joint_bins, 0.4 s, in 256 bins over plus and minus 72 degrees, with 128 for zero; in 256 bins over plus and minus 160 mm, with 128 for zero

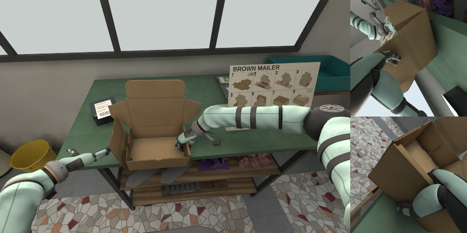R joints 71 50 -87 91 122 -44 -41, 454 -89 854, 0 1 -100, 0 100 1, 5, tips 13 28 105, 18 46 104, 3 47 104. L joints -7 23 6 130 77 -56 -96, 434 243 963, 95 5 -31, -5 100 0, 81, tips 13 31 89, 18 -110 90, 3 -110 91. Torso joints 283. Base. Head -6 41. Camera 117 -7 1413, 69 -8 -72, -11 -99 1

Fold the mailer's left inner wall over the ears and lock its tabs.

128 128 128 128 128 128 128 18 128 125 130 128 130 128 128 128 129 140 129 120 133 117 105 168 255 128 128 128 128 128 128 128 128 128 128 128 128 128 128 128
